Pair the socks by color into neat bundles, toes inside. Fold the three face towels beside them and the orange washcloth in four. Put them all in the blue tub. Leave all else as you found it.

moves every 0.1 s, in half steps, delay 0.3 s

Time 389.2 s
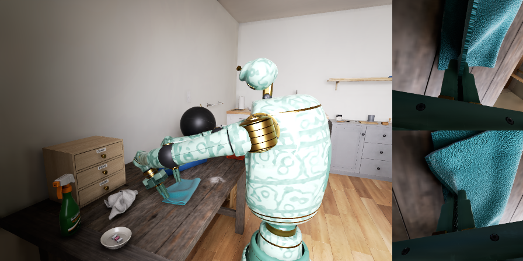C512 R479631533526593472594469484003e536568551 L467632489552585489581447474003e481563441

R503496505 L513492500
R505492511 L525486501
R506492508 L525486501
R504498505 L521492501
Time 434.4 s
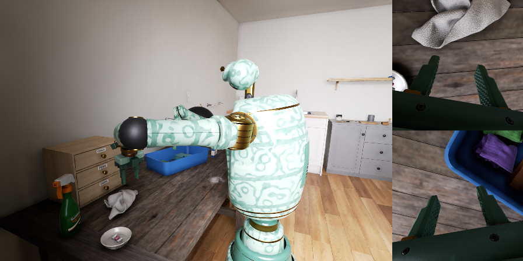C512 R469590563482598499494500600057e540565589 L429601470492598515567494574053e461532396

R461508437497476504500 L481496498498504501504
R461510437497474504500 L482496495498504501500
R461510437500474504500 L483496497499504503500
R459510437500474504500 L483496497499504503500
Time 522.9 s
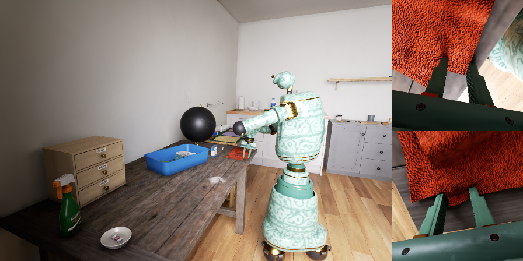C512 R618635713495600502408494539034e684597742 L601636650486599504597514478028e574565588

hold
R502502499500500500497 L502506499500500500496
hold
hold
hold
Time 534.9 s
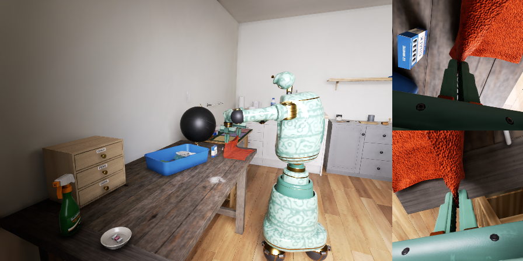C512 R601608717493600503411493545006e662574753 L565608656494600503589507455004e569546583

R534524484 L535526481500502500500
R534526484500502500500 L535530481
R533530482 L536534483
R532532483499502498500e525528492 L534534484500502500500
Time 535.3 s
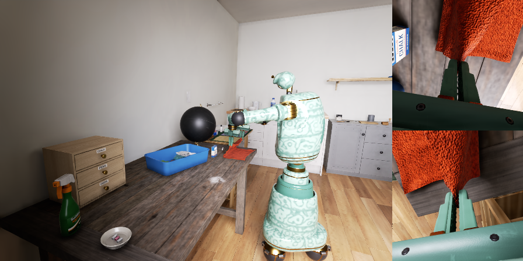C512 R608613713493600503412492547006e667577754 L573614652493600504588507453004e570549579

R531532485 L534536484
R531532485501502502500 L530534483500502500500
R529532486 L526532485501502502500
R524532486502502504500 L525532488501502502500
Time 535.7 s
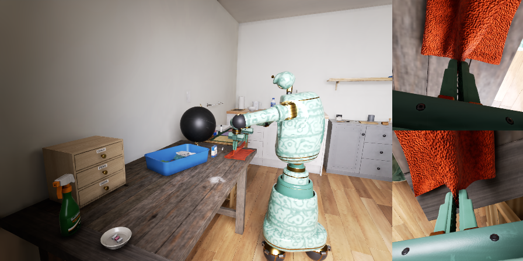C512 R615620710494600503413493548006e672582753 L580621648494600504587507452004e571554577

R523532489 L525532488502502504500
R523532489502500504500 L523532489502502504500
R520530490 L520530490
R513518494499502503500 L513518494
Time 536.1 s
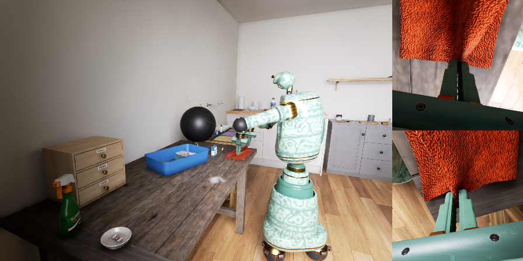C512 R620627707492600504414491550006e678587751 L586629645492600504587509451004e573559575

hold
R500500500500500500500
L500500500
hold
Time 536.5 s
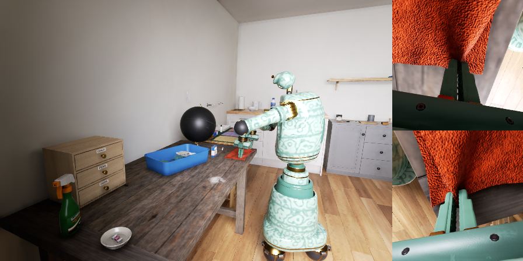C512 R623631706490599504414489550007e682590750 L588633644491599505586510450004e574561574

R502500499
R505502497 L504502498
R511504495 L506506495
R511504495 L508506494
R511504495500500500510e508508494 L508504494501500502510
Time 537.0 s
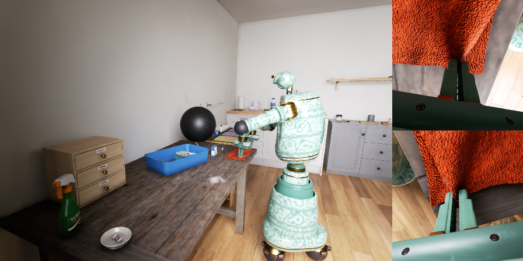C512 R623632706491599504414490550007e682590750 L588633644491599505586510450004e574562574

R509502496500500500503 L509502496501500502506
R509500496500500500509 L509500496500500500505
R509498496 L509498496
R507498497500500500509 L507498497500502500509
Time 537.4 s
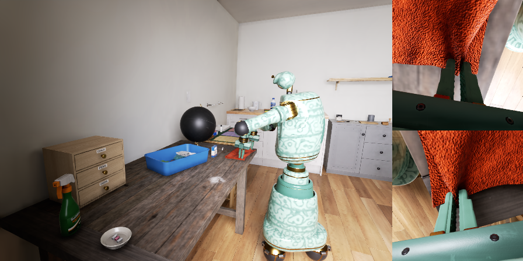C512 R625633705491599504414490550014e684591749 L590634643491599505586511450014e574562573

R507496497 L507498497
R507494497 L507496497500500500500
R505484497 L507484497499498498500
R505472497499500498500 L505470496499496498500
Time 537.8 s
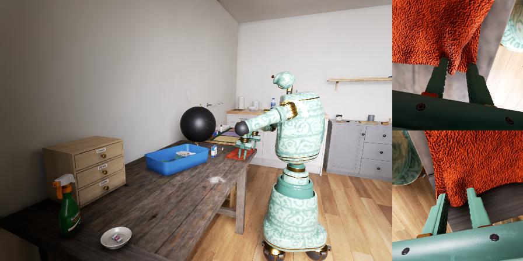C512 R627632704490599504414490550028e684591749 L592634642491599505586511450028e574562573

R504460498 L503458496499496498500
R503452501499502498506 L504454498499494498506
R501452502499508498500 L504454503499486498500
R498456505498516496508 L502456508498476496504
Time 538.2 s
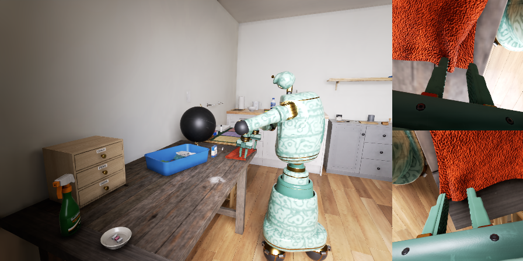C512 R628628703491600504414490550028e682588752 L593630641491600505587510452028e573559573

R493460512498518496500 L500458513500474496500
R487460519497520499504e484468517 L499460521500474496504
R483460526497520499500e488468517 L497460526500472496500
R481460529498520496504e488464517 L495460531501472497504
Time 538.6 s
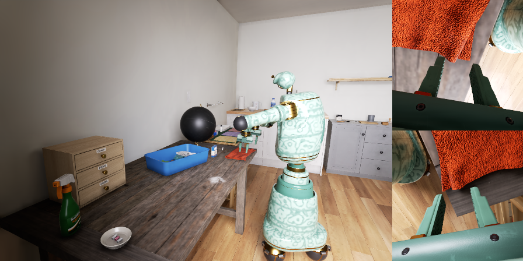C512 R628618704493600504418492557038e676579756 L593620643493600503593508463038e571552575

R476460534498518496500 L493460537501474497500e495476536
R476464534497518499500 L494464538501476497500
R485478520 L496478524499484498500
R495492507500504500500
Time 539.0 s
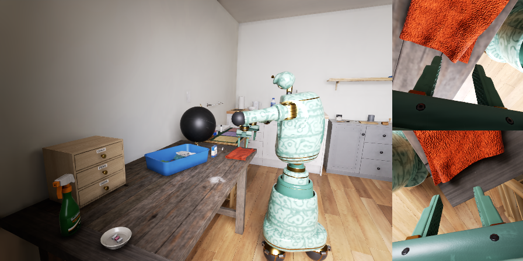C512 R624609710495600503427494569046e674572760 L592611649494600503598506484046e570546582

L502498499
hold
R502502499500498500497 L500502500500502500497
R505514493500494500500 L498514492500510500500
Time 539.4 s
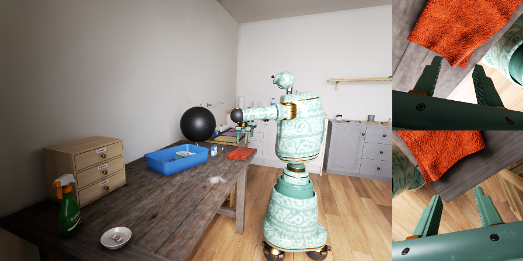C512 R621605714495600502432495573046e673569761 L591607653495600502600505493046e569544585

R510528484499488498500 L497528484499518498500
R513534481499484498500 L497534479499524498500
R513534481499484498497 L497534479499524498497
R511534481499484498500 L498534481499524498500
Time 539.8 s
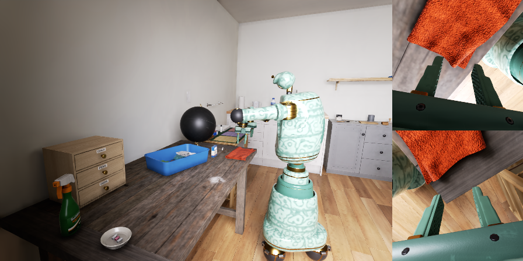C512 R622608713496600502430496571043e674572760 L591609652496600502599505488043e570547583

R511534481499484498500 L498536481499524498500
R512534483499484498500 L497536479499524498500
R512534483498484496496e510534480 L497534479497522499496
R513534481498484496500 L498534481497522499500
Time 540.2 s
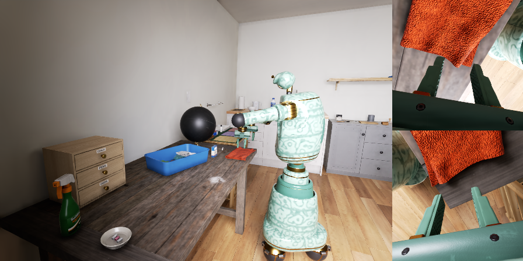C512 R624615709497600501422497562040e676578757 L590617648498600502595502470040e571553578

R512532483501486497500 L498532481499522498500
R506520490500492500500 L498518487499514498500
R502506495 L500504496500504500500
R502500499500500500500
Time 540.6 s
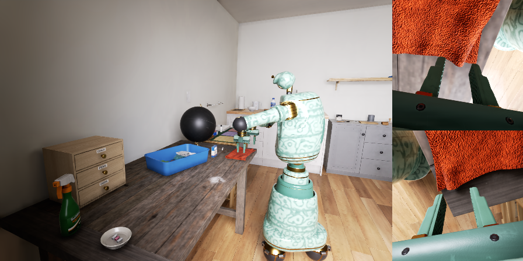C512 R627623705500600500415500552036e678585753 L589625643500600500588500453036e573558574

hold
L500502500500500500497
L501510502501500502497
L501520502503500505500
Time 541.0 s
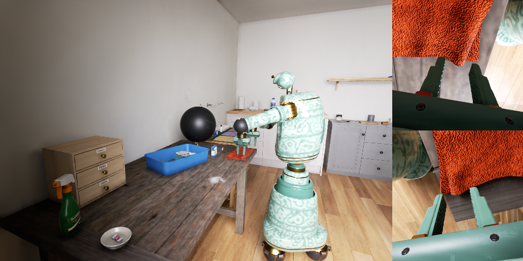C512 R627625704500600500414500550036e678586752 L589627642500600500587500450036e573558573

L503526501503500505500
L503526501504500505497
L501526502504500505500
L501524502503500505500
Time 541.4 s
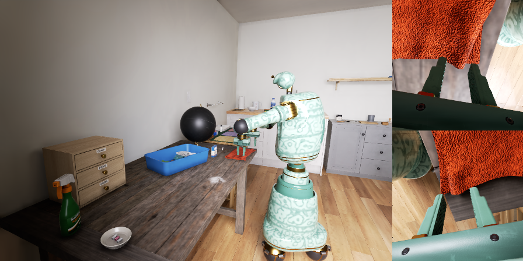C512 R627625704500600500414500550036e678586752 L589630643498600501586502450033e574561574

L503514501
hold
hold
hold
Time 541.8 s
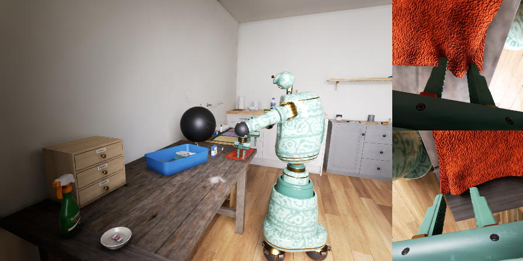C512 R627625704500600500414500550036e678586752 L590635643495600503586506450030e575564573

L500500500500500500496
hold
L500500500500500500496
hold
hold
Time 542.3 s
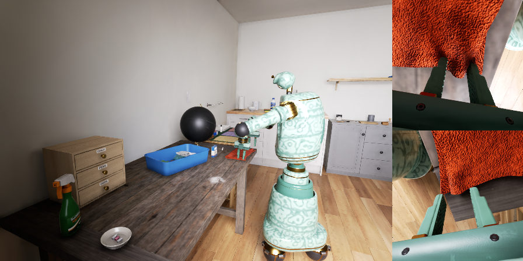C512 R627625704500600500414500550036e678586752 L590635643494600503586507450026e575564573

L502500499
L502500499500500500496
hold
L500500500500498500496
hold
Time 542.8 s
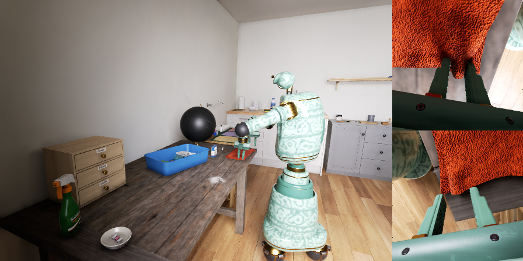C512 R627625704500600500414500550036e678586752 L590635643494600503586507450018e575564573

hold
hold
L502500499500502500496
hold
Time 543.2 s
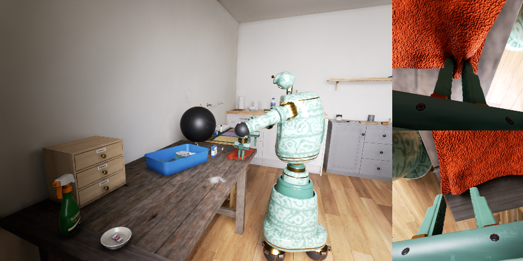C512 R627625704500600500414500550036e678586752 L590635643494600503587507450014e575564573

L500500500500500500497
hold
hold
hold
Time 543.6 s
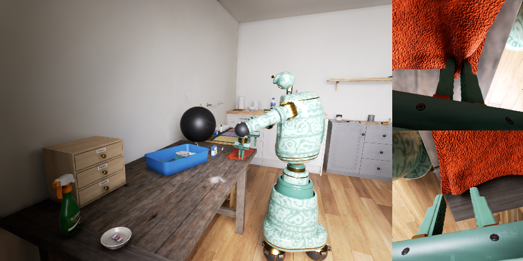C512 R627625704500600500414500550036e678586752 L590635643494600503586507450008e575564573

L502500499500500500497
hold
hold
hold
hold
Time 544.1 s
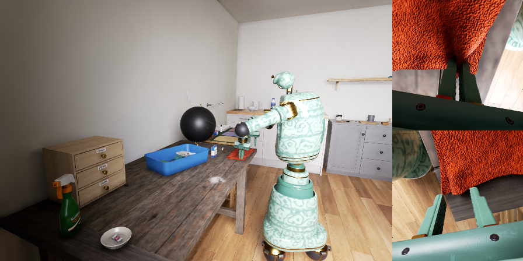C512 R627625704500600500414500550036e678586752 L590635643494600504586507450006e575564573

hold
L507500497
L514498493
L518496491
L518496491
L518496491
L518496491
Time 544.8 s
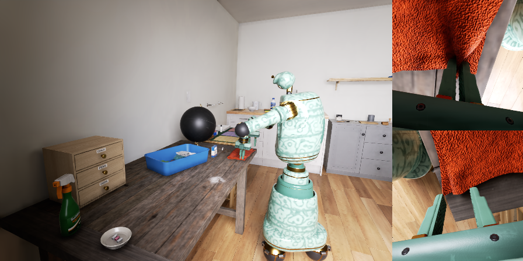C512 R627625704500600500414500550036e678586752 L592635642494600504586507450006e575564573

L511496495
hold
hold
hold
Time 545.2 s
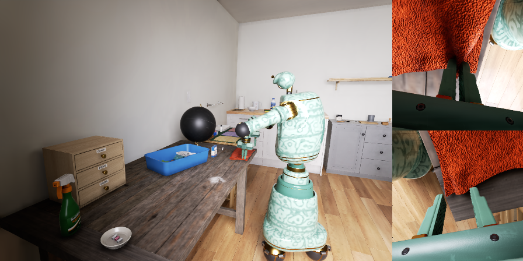C512 R627625704500600500414500550036e678586752 L595634640494600504586507450006e575564572

L502494499
L502488499
L502486499
L500486500
L500486500
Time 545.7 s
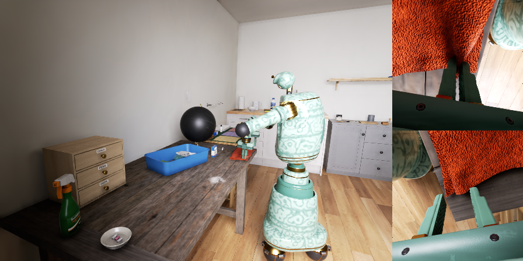C512 R627625704500600500414500550036e678586752 L595633640494600504586507450006e575564572

L502486499500500500503
L505490497
L507496497500500500509
L507500497
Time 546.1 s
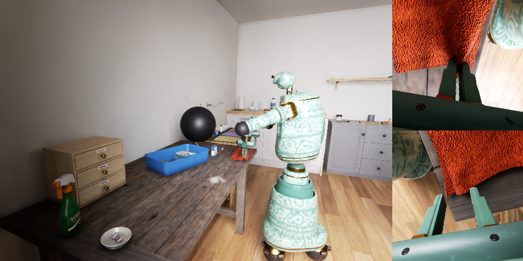C512 R627625704500600500414500550036e678586752 L595631640494600504586507450006e574562572

L507500497500500500508
L509498496
L509498496500500500509
L509498496
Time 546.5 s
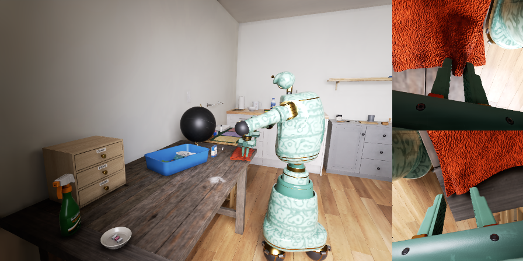C512 R627625704500600500414500550036e678586752 L597630640494600504586507450027e574562572

L506498495500500500505
L505494496
L502488495500500500504
L500484496
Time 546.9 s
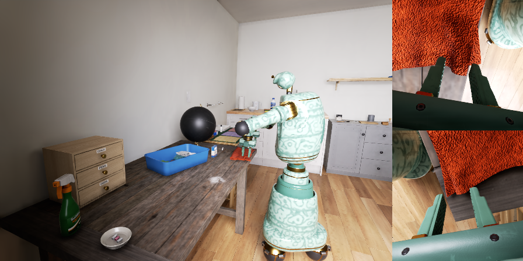C512 R627625704500600500414500550036e678586752 L598629639494600504586507450041e574562571

L500484496
L501490497
hold
L500498500
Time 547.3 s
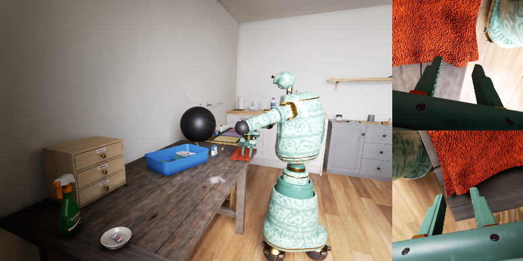C512 R627625704500600500414500550036e678586752 L599627638494600504586507450045e574560570

hold
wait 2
R500498500498512501500 L491498527499512498500
R500498500498526501503 L480496552498526496500
R500500500498532501500 L477496562498532496500
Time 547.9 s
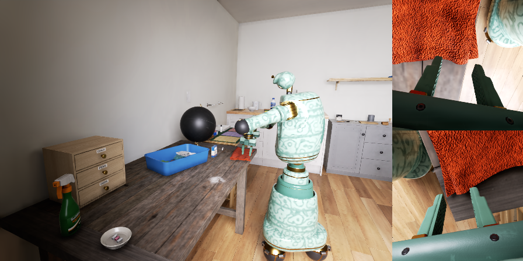C512 R627625704500600500414500550036e678586752 L599626638494600504586507450045e574560570

R499500498498532501500 L478496561498532496500
R499500498496530502500e506504499 L482496560500532496500
R499500498496532502500 L485496561500532496500
R499500498499532503500 L487498560500530496500
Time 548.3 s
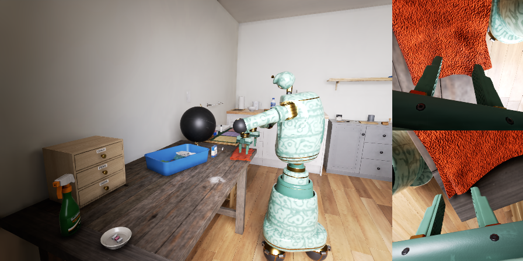C512 R627625704499600499426500568039e678585753 L594626650498600503574503432045e572560581

R497500499499530503500 L487498560501530497500
R499500498496530502503 L489498556501532497500
R499500498496532502504 L493498554498532496500
R500500500498532501500e505504497 L496498555498530496500
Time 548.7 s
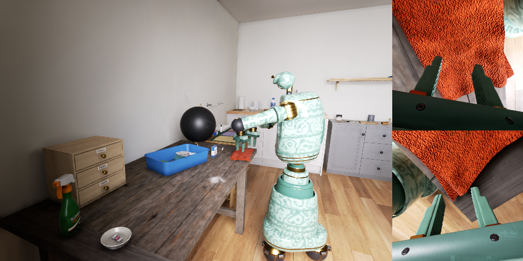C512 R626625703497600497444501583039e679585753 L590625663502600502555500417045e573560593

R498500501498532501500 L499498554500530496500
R497500499496530502500 L502498550500530496500
R499500498496530502500 L504500549501530497500
R499502498499530503500 L506502550499530498500
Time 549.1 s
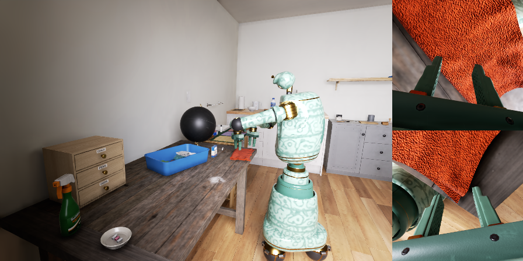C512 R626625703495600496466502594043e680586753 L589625675507600499534497406045e575561605

R499502498499528503500 L506502550499528498500
R497504499499526503500 L508504549500526500500
R497506499499528503500 L511508550500526500500
R496506497498528501500 L511510550500528500500
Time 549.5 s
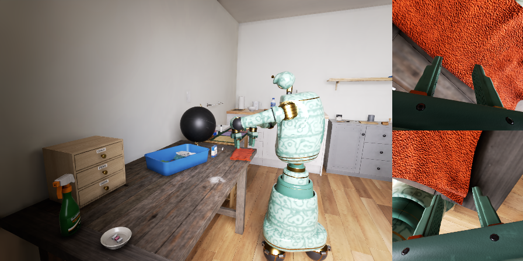C512 R625626703493600495488504599043e681586754 L590625687509600496512495401045e580562617

R496506497496526502500 L511512550500528500500
R497508499499526503500e510512493 L514514549500526500500
R499510498499528503500 L519516549499526498500
R497510499499528503500 L520516550499526498500
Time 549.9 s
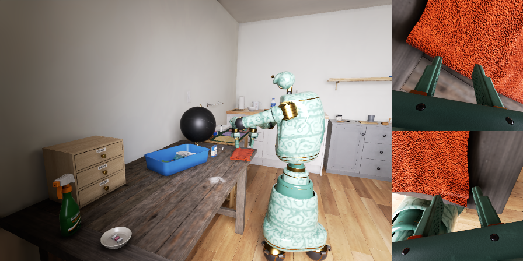C512 R624627703491599496509505599043e682586753 L592628698509599493491494401045e588564630

R497510499499524503500 L519516544500524500500
R499506498498516501500 L513510527501516502500
hold
hold
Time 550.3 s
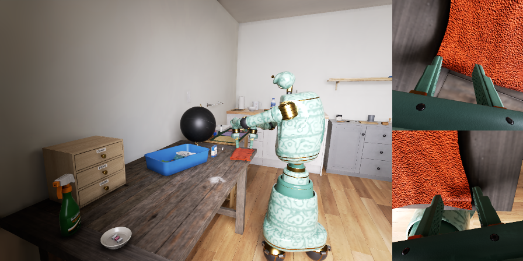C512 R624630703488599497529506596043e683588752 L596631708509599490471493404045e600564643

hold
R498510505 L504512503
R498520510 L504522505
R499518507 L503522505
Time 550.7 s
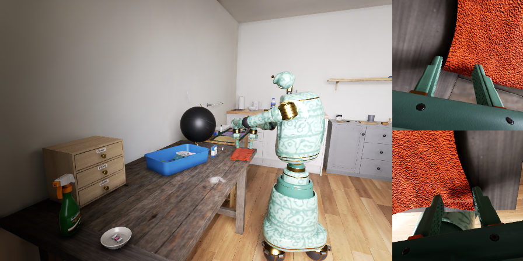C512 R624630703488599497531507595043e683589751 L596632709508599490469493405045e602564644

R501512502 L501514502
R502510499 L502512499
R500510500 L502514499
R500506500
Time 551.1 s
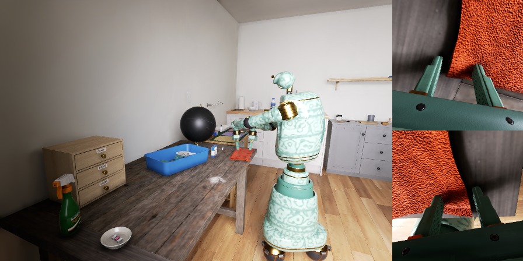C512 R623634704488599497531507595043e685590751 L597636710508599490469493405045e605565646

hold
hold
R500504500496500502497 L501510497499500498495
R500502500493500503500 L501510497497500499500
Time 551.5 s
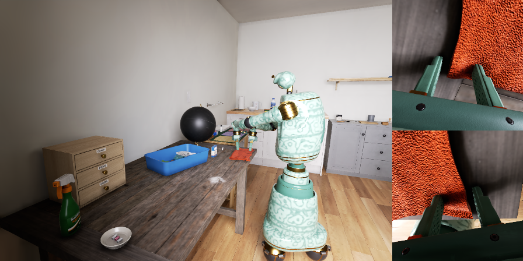C512 R623634704488599497531507595043e686590750 L597636710507599489469492405045e606565647

R500502500495500503496 L502508499497500499496
R501502502498500501496
R501502502500500500497 L503510501502498499497
R500502500502500499497
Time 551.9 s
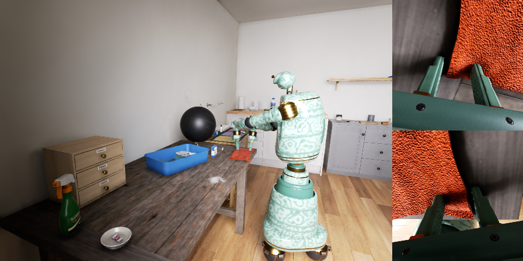C512 R623634704486599493531511594038e688590751 L597636710507599487469489406037e608564649

hold
hold
R501502502
R501502502500500500496 L503508501502500499496
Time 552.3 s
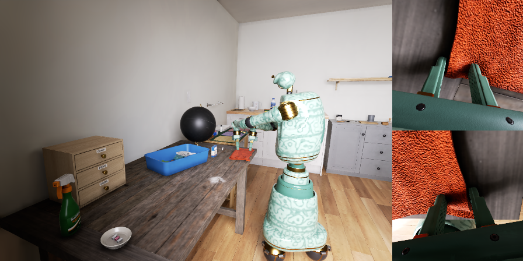C512 R623634704486599493531511594033e688590751 L597636710506599487469489405034e608564649

hold
R501502502500498500497 L502508499501500497497
hold
hold
hold
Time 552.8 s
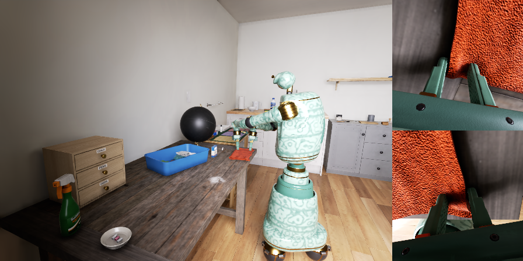C512 R623634704486599493531511594027e688590751 L597636710506599487469489406028e608564649

R500502500501500497496 L501510502502500499496
hold
L503508501502498499497
hold
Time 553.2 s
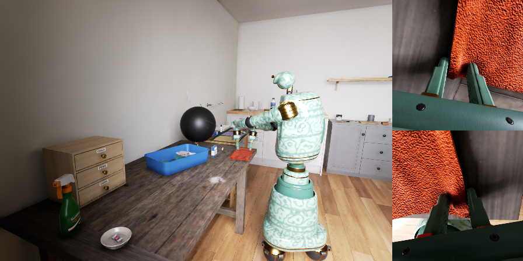C512 R623634704486599493531511595023e688590751 L597636710506599486469489406025e609564649

L503510501504500498500
hold
hold
R500500500 L500500500500500500500
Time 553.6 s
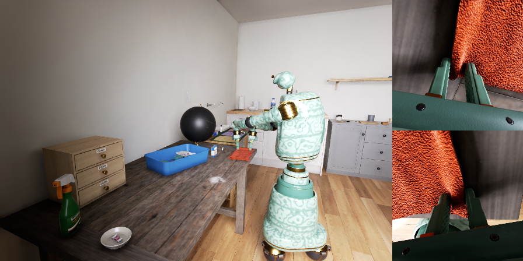C512 R623634704487599493531511595023e688590751 L597636710506599487469490405022e608564648

hold
hold
L500502500
hold
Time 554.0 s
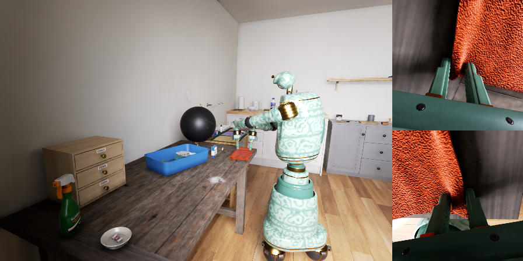C512 R623634704487599493531511595023e687590751 L597635710506599487469489406022e608564648

R500502500500500500496 L500502500500500500496
L500504500
R501504502500500500496 L500506500502500499497
R501504502
